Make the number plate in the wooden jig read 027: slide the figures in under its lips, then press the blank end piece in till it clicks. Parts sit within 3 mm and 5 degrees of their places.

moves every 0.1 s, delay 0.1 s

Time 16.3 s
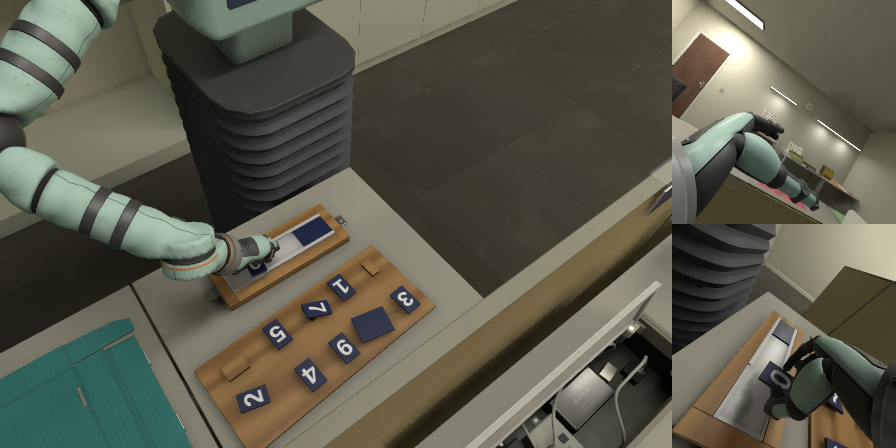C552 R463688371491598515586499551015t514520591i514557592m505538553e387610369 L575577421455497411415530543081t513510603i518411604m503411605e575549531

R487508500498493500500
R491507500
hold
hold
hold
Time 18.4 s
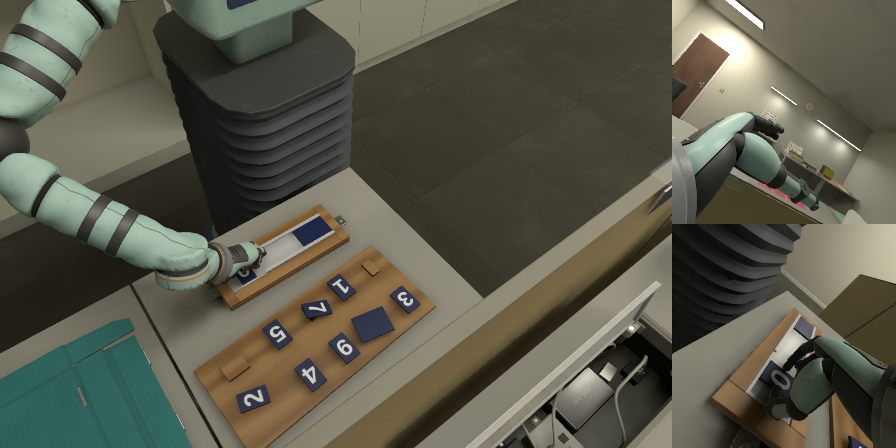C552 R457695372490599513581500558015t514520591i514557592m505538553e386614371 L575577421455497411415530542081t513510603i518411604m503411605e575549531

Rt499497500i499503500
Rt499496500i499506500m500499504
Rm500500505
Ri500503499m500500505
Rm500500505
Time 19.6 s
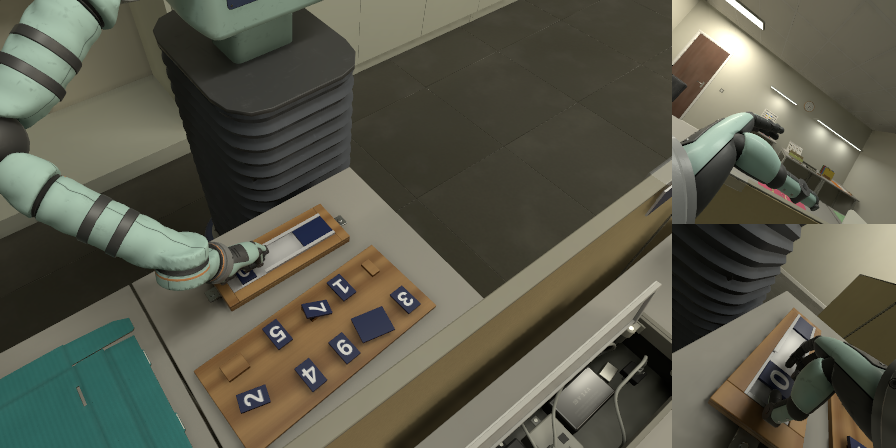C552 R458695372490599513581500558023t513515591i514564591m505536562e386613371 L575577421455497411415530542081t513510603i518411604m503411605e575549531

R498499499507500490500
R498498499508500489500
R504498504506500491500
R514498511
R521499516
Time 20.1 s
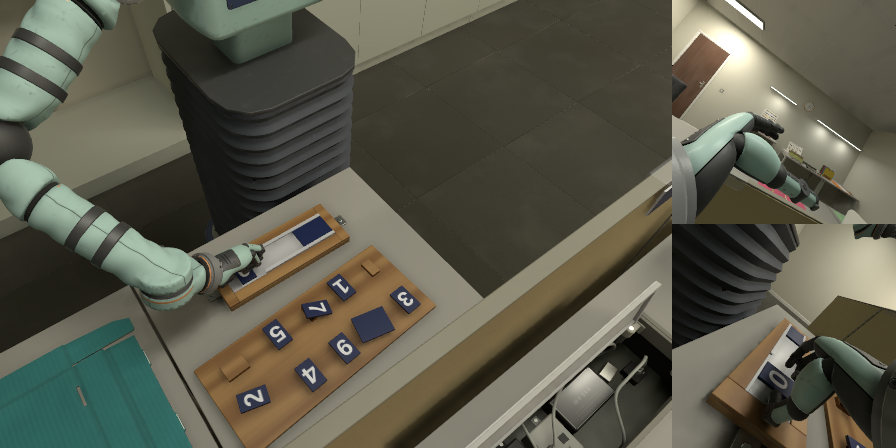C552 R458694372507597524580480557023t513515591i514564591m505536562e384618374 L575577421455497411415530543081t513510603i518411604m503411605e575549531

R522499517e512504496
R517498513
R509499508
R503499504
hold
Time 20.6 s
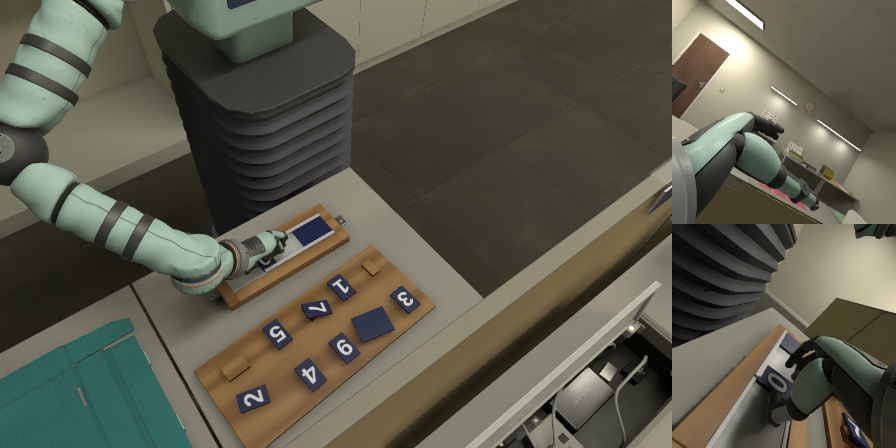C552 R468694379507597525580480557023t513515591i514564591m505536562e389620373 L575577421455497411415530543081t513510603i518411604m503411605e575548531

hold
hold
R498490497500501500500t499495500i499506500
R496482494501504500500
R496485492501510501500
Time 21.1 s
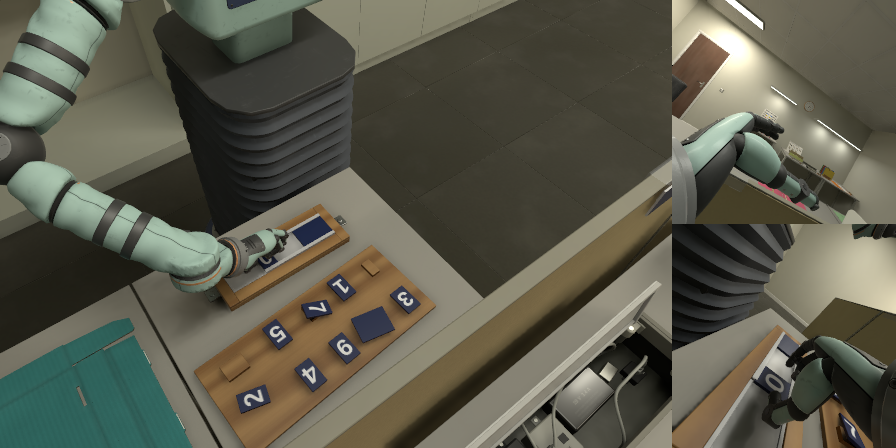C552 R468692378507597525581480556027t513512591i513567591m505536562e388619373 L575577421455497411415530543081t513510603i518411604m503411605e575548531

R498490491501516502500t500498500
R498493491502518502500
R498495491502518502500
R499496490502519502500
R499497491502519501500
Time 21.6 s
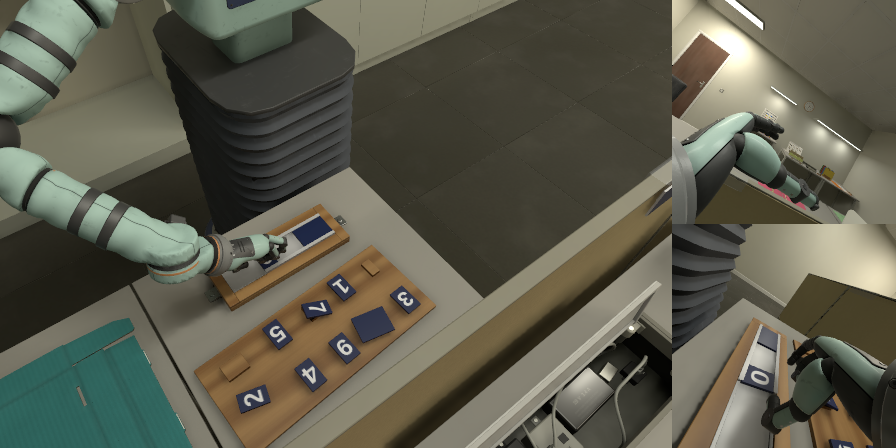C552 R467687373511596525594482528031t512509591i513570591m505536562e382614374 L575577421455497411415530543081t513510603i518411604m503411605e575548531

R498497491502518501500
R498497490502518501500e495490499
R499498490502519501500
R499499490502518501500
R499498490502518501500
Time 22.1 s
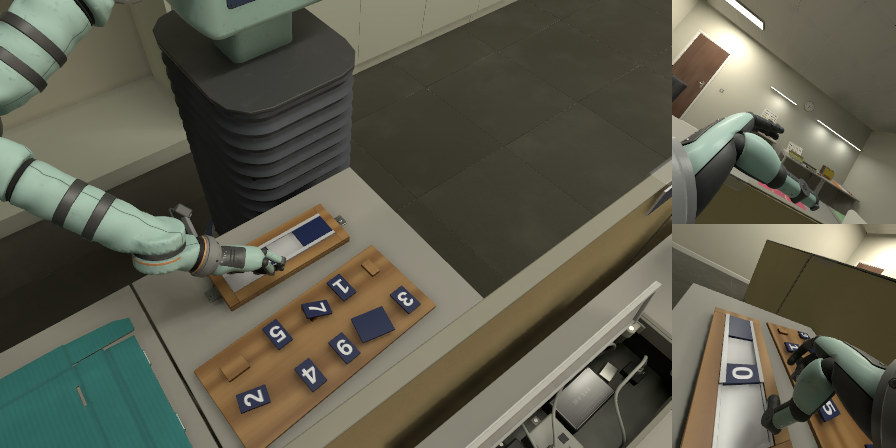C552 R466687367518595524598484492031t512509591i513570591m505536562e378609374 L575577421455497411415530542081t513510603i518411604m503411605e575548531

R499498491502519501500
R499499491502518500500
R500499491503518499500
R499498490503519500500
R497498488502519501500
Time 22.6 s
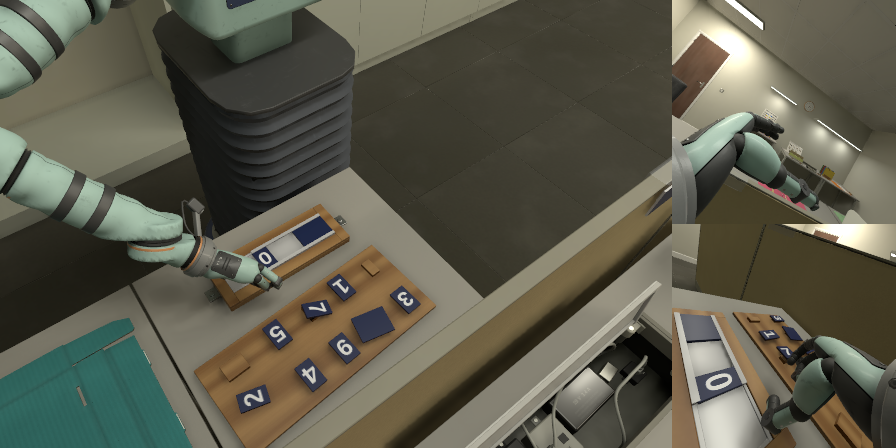C552 R467686361526594522589485457031t512509591i513570591m505536562e384597367 L575577421455497411415530542081t513510603i518411604m503411605e575548531

R496499489502518501500
R497499491502518500500
R497499491502519500500
R498499490502519500500
R499499491502518499500
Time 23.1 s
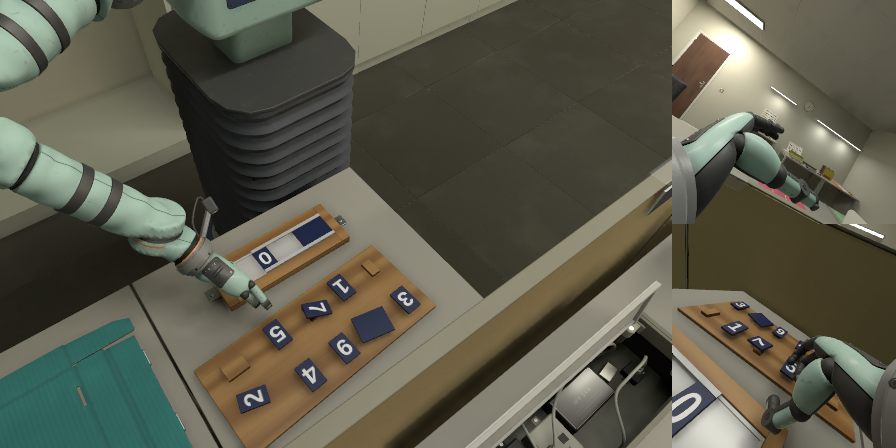C552 R466686355532593515568488428031t512509591i513570591m505536562e391590362 L575577421455497411415530542081t513510603i518411604m503411605e575549531

R499499491502518499500
R499498491502518499500
R499498491502519498500
R499498491502519498500
R499498491502518498500
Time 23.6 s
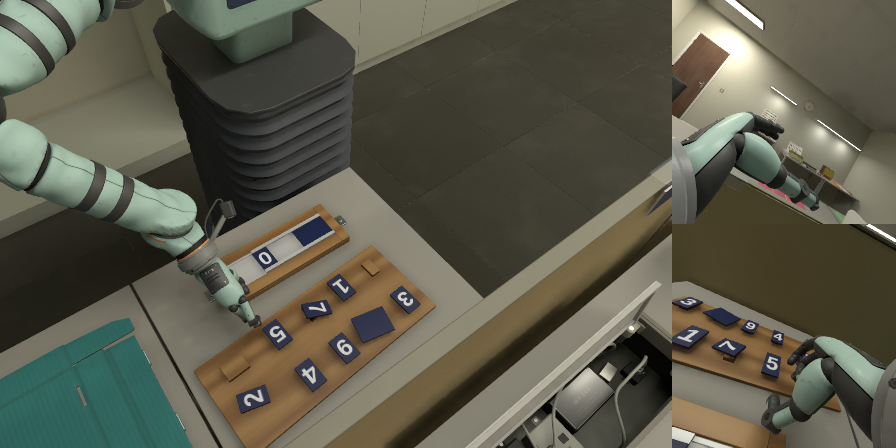C552 R465686349539592506538491408031t512509591i513570591m505536562e394591361 L575577421455497411415530542081t513510603i518411604m503411605e575549531

R499498491501518498500
R499499491501519498500
R500499491501519498500
R500498491501518498500
R499498491501518498500
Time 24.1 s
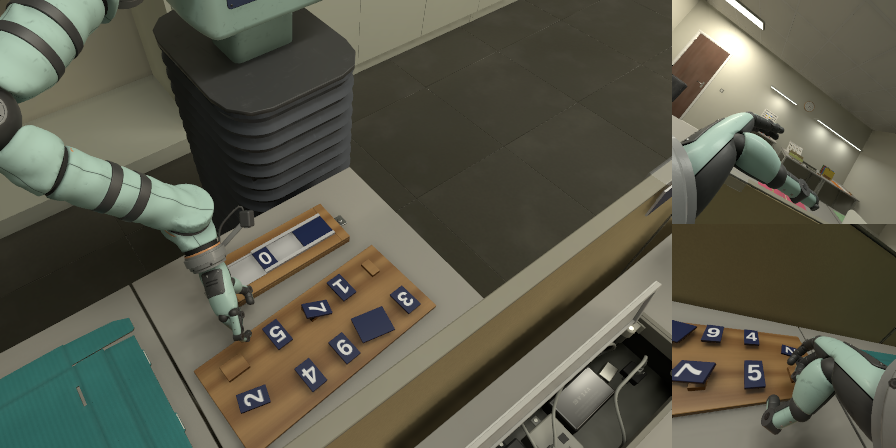C552 R465686343543590495503493400031t512509591i513570591m505536562e397594360 L575577421455497411415530542081t513510603i518411604m503411605e575549531

R499498490500518498500
R499499491500518497500
R499499491500519497500
R500498491500519498500e506514501
R501499491500518498500e495525507
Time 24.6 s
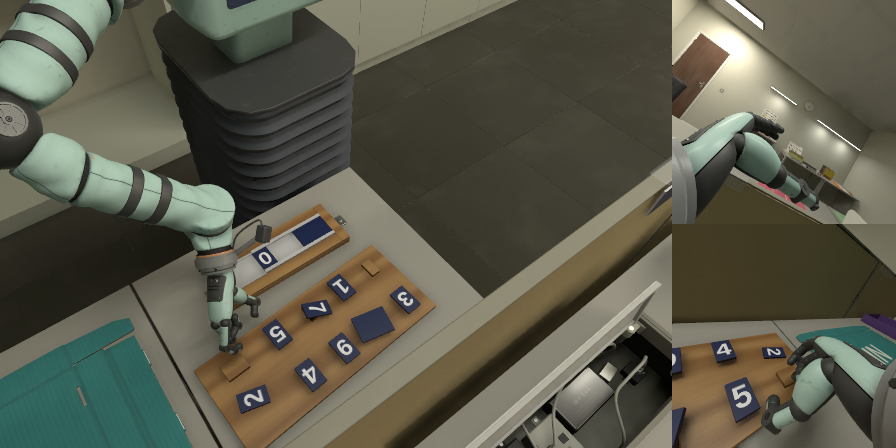C552 R465686337543588480467495406031t512509591i513570591m505536562e402597359 L575577421455497411415530542081t513510603i518411604m503411605e575549531

R499499491500518497500e493529510
R498499491499519497500e498525508
R499500491499519498500e506521505
R500500491499518498500e509518504
R500500491498518497500e512515503
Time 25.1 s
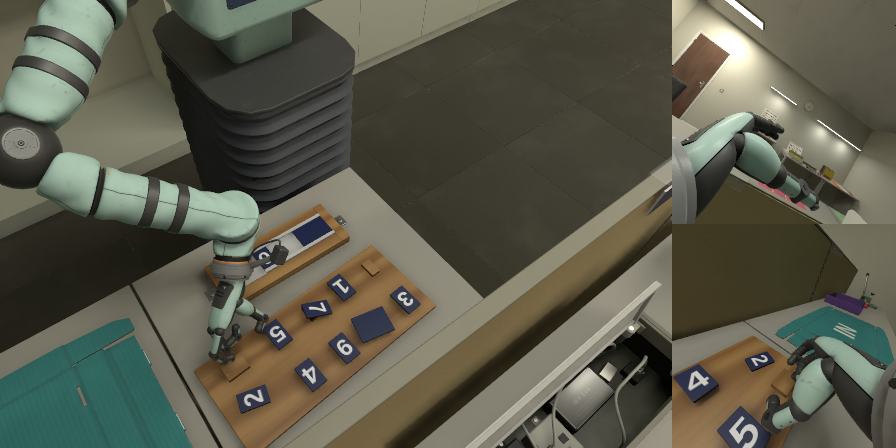C552 R465686331537586466436497423031t512509591i513570591m505536562e401610363 L575577421455497411415530542081t513510603i518411604m503411605e575549531

R500500491498519497500e514515503
R500500491499518498500e514518505
R500501491498518498500e513520507
R500501492498517498500e514519507
R500501493499514498500e513516506
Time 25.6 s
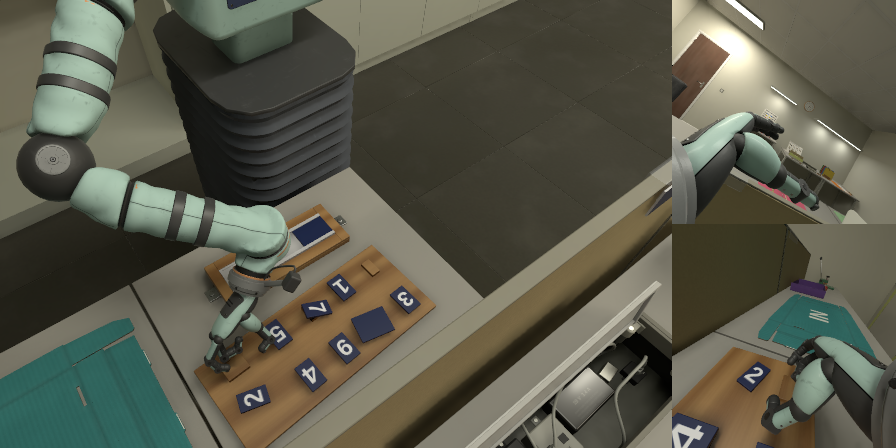C552 R465687326526584452413499450031t512509591i513570591m505536562e408619366 L575577421455497411415530542081t513510603i518411604m503411605e575549531

R500502491499510499500e510512505
R499502491499506500500e508509505
R498501495499503500500
hold
hold
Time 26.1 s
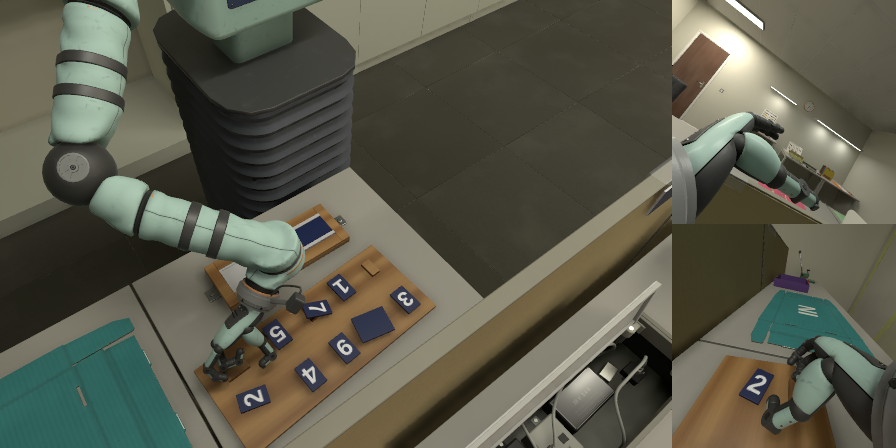C552 R465689321520583448407499463031t512509591i513570591m505536562e412625368 L575577421455497411415530543081t513510603i518411604m503411605e575548531

R500498500
R501498499
R503502494e504507504
R504506489500500499500e507513508
R505509487e510516510
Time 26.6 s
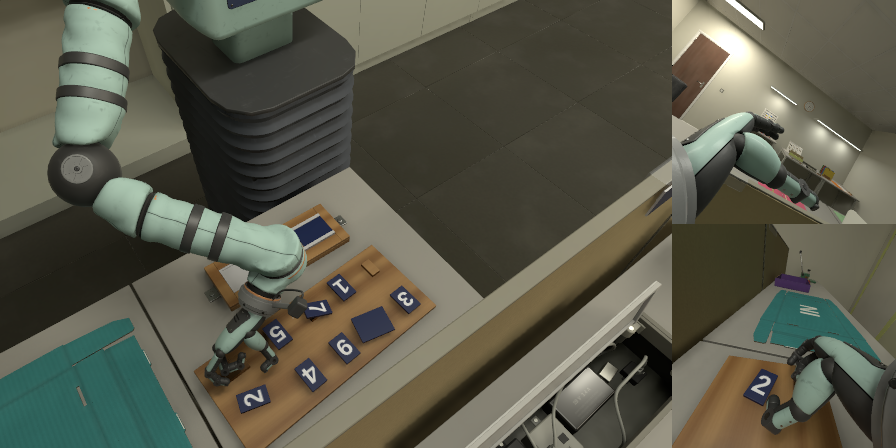C552 R466690319520583448407500463031t512509591i513570591m505536562e413626369 L575577421455497411415530542081t513510603i518411604m503411605e575549531

R505510486e512516510
R504510491e510514509
R501509497e507511509
R500506500e504508507
R499502501e503506505
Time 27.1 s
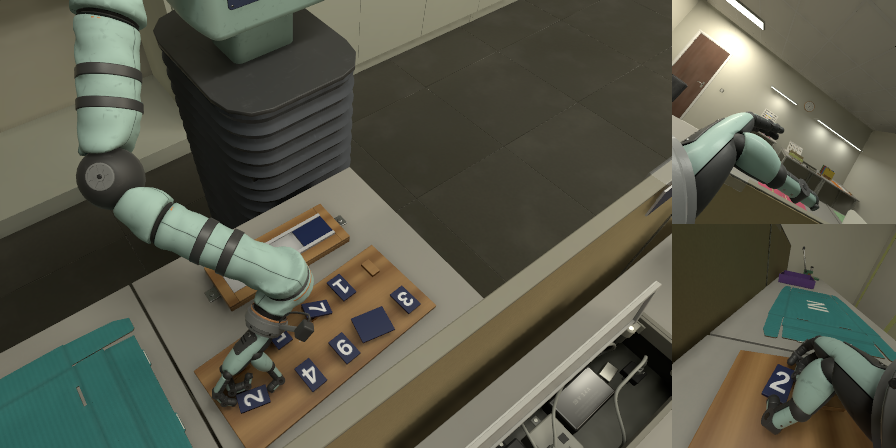C552 R468696314521583448407500463031t512509591i513570591m505536562e418634374 L575577421455497411415530542081t513510603i518411604m503411605e575549531

R499501501
hold
hold
hold
Rt501505499i501495500
hold
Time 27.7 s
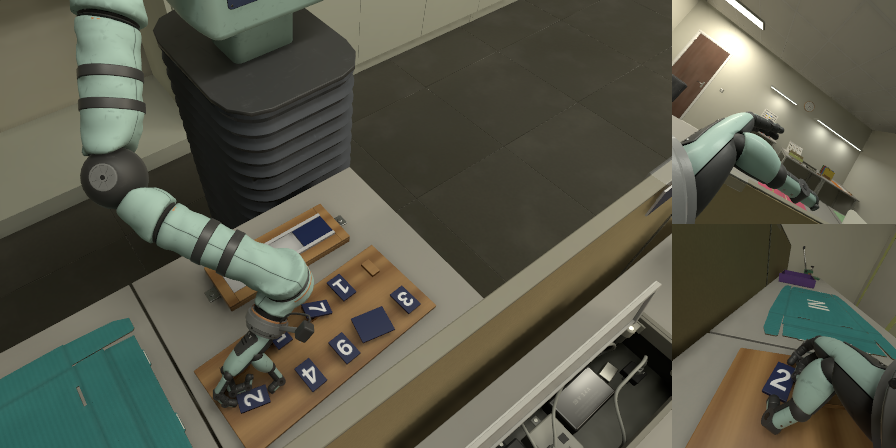C552 R468697314521583448407500463031t512509591i513569591m505536562e418635375 L575577421455497411415530542081t513510603i518411604m503411605e575549531

Ri501495500
Rt500501500i500499500
Rt500503500i500497499m500500499
Rt500505499i500495498m500500497
R499495500
R499488500t500506499i501494499m500500497e497501502
